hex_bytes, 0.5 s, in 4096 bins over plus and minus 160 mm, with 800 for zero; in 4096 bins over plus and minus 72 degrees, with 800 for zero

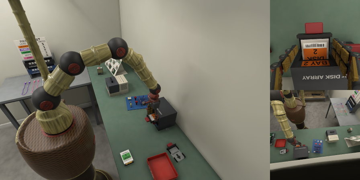R 128 896 835, 0 100 0, -37 0 93, 88. Base. Camera 1036, -1 60 80, 100 2 0

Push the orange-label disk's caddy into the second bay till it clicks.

A9A7F87678077C6718941800800800
